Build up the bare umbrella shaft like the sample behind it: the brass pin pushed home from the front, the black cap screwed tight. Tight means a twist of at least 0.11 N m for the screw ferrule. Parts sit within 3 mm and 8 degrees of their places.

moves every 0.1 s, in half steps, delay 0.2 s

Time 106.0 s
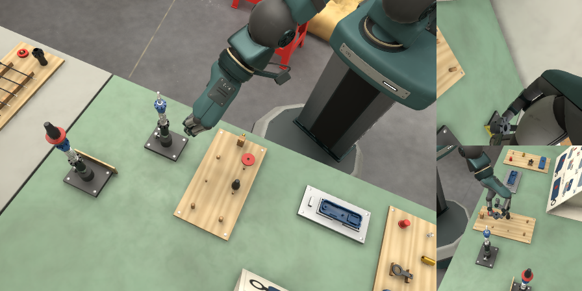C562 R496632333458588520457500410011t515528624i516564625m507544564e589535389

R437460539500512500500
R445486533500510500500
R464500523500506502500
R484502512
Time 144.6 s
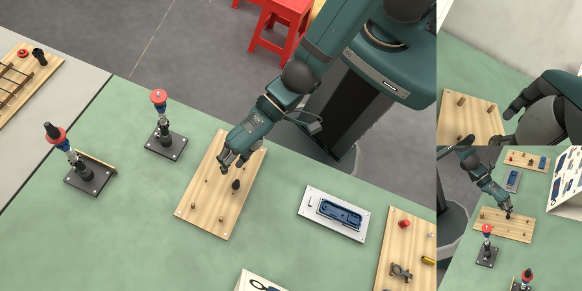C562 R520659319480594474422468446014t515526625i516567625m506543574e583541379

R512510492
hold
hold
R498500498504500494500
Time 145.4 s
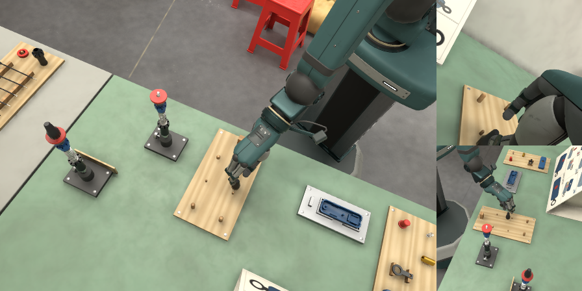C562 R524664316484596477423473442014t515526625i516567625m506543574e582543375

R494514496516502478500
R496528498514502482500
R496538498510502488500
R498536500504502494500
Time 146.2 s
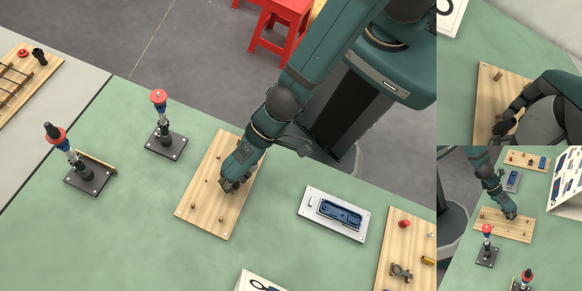C562 R523674315505600493419500441014t515526625i516567625m506543574e577548371

hold
Rt500506500i500495500
hold
Rt500506500i500495500
Rt500505500i500495500
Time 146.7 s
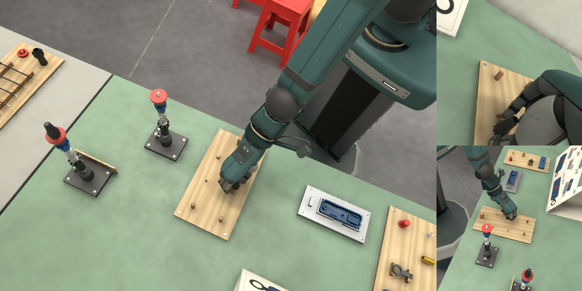C562 R523675315505600493419500441013t515527625i516567625m506543574e577548371

Rt500502499i500498499
Rt500505498i501494498m500500499
Rt500509497i501491497m500500497
Rt501511497i502490497
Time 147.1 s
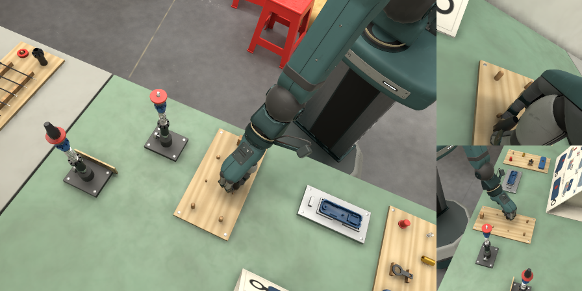C562 R523674315505600493419500441006t515531625i515563626m506543574e577548371

R500496500i501490497m500500497
R498474500m500500497
R496450504500502500500m500500497
R484430512500504500500m500500497
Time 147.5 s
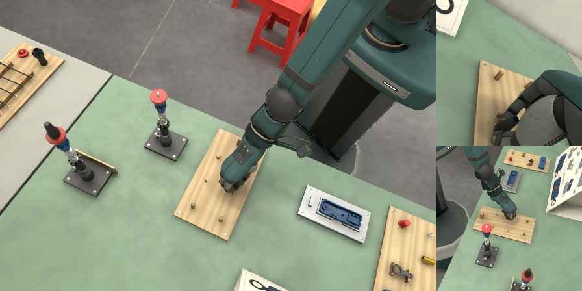C562 R523674315505600493419500441005t515532624i516562625m507543572e577548371

R468420521500508500500
R453418531500512500500m500500497
R443420537500514500500
R439422539502514500500
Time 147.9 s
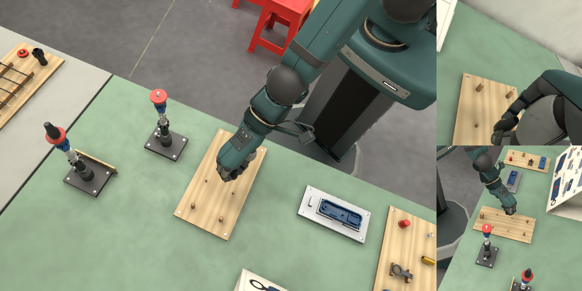C562 R519660318505600492417499444005t515532624i515562625m507543568e583542378

R437424541502514500500m500500497
R437424543500514500500
R437424543500514500500
R437424543502512500500m500501499
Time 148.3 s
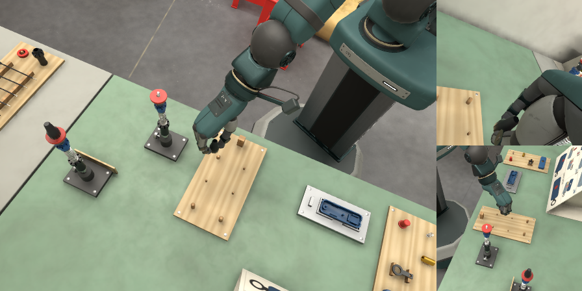C562 R507643326504600492412500453005t515532624i515562625m507543566e586537386

R437426543502512500500
R433440545500514500500
R431458547500514500500
R441482541500512500500
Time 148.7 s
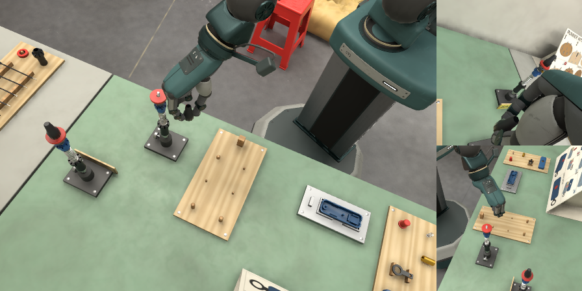C562 R494626334503600492407500462006t515532624i515562625m507544563e587536391

R455498531500508500500
R476502518500504502500
hold
hold
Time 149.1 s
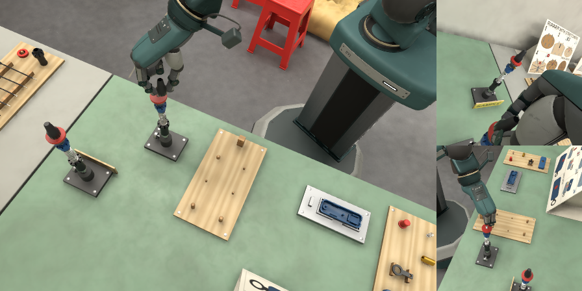C562 R481621342503600492404501471006t515532624i515562625m507544563e582538392

hold
R500504500
R500510500
R500512500
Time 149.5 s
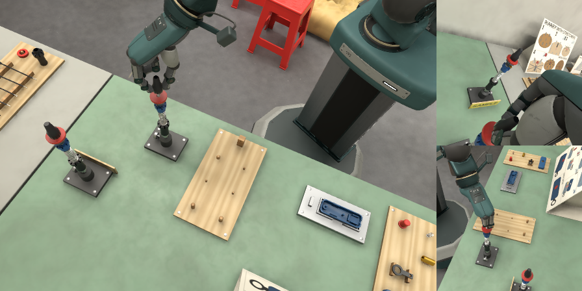C562 R480621343502600492404500471006t515532624i515562625m507544563e581538393

R500510500
R500508500
R500508500
R500508500502498500500
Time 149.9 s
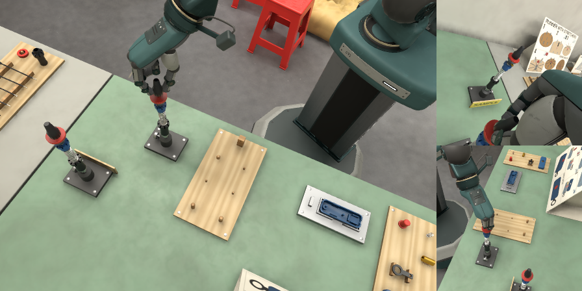C562 R480623343502600492404500471006t515532624i515562625m507544563e581538392

R500504500504496500500
R500502500506490502500
R500502498510486504500
R502502498510486504500
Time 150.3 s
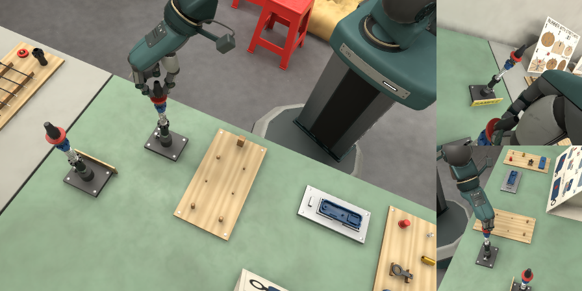C562 R480624343502600493405500470006t516532624i515562625m507544563e580538392

R502502498508488502500
hold
R500502500
hold
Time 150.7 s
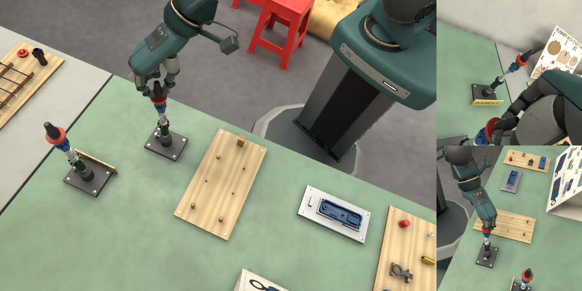C562 R480624343500600499408500460006t516532624i515562625m507544563e580539392

hold
Rt500505498i501495498m500500501
Rt500496500i500504500m500500502
Rt498495500i501505500m500500503
Rt494497500i506503500m500500503
Rt489501500i510499500m500500503
Rt487505500i512495500
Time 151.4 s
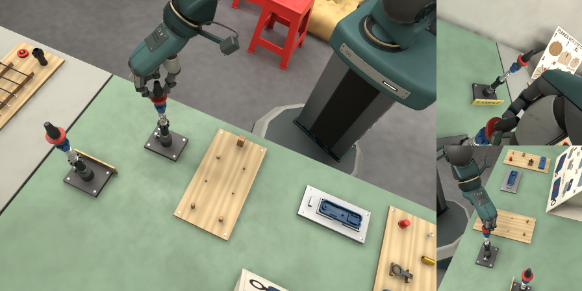C562 R480625343500600500408500460010t516530624i516565625m507544565e580539392

Rt491507500i508494500
Rt498508500i502492499m500500501
Rt506511499i496489498
Rt509512498i494488497m500500501
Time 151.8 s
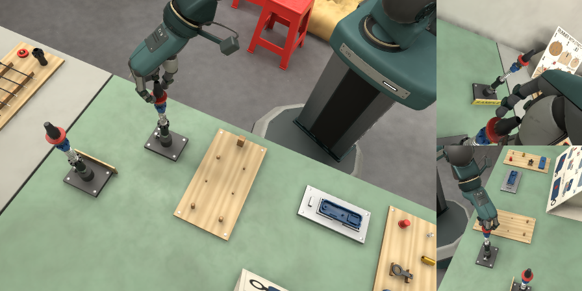C562 R480625343500600500408500460006t503532624i528562625m507544568e580539392

Rt511508499i496492498m500500501
hold
Rt511507498i496493497
Ri495493496m500500501
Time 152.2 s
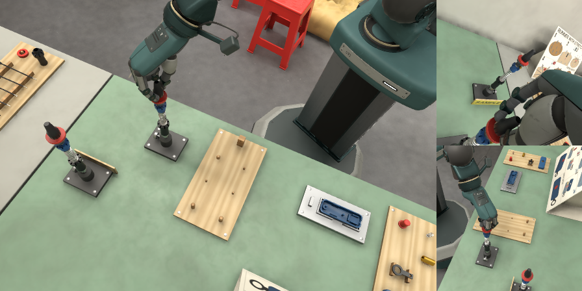C562 R480625343500600500408500460000t504537624i526557625m507544569e580539392

Rt511509497i494492496
Rt511510496i495491496
Rt511511496i496491496
Ri497490497
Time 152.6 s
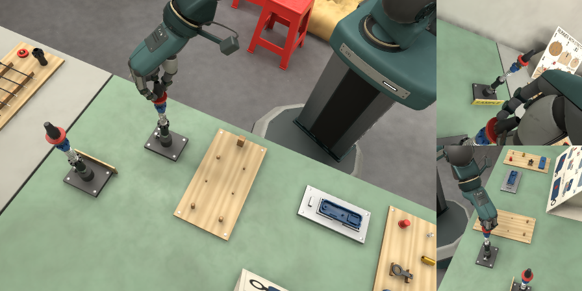C562 R480625343500600500408500460003t508534625i522559625m507544570e580539392

Rt508513496
Rt503500500i498501500
Rt502496500i499504500
Rt501496500i499505500
